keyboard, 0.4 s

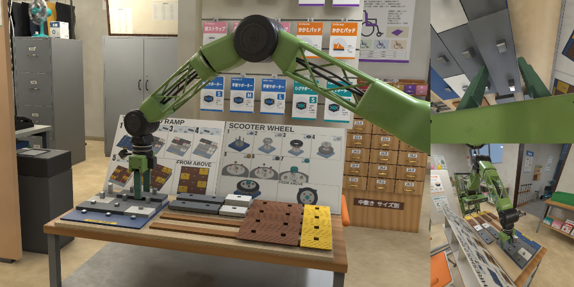R -228 436 1366, 0 100 0, 24 0 97, 60. Base. Camera 478, 1 19 98, 100 -3 0

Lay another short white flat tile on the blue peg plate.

> d17 r43 z10
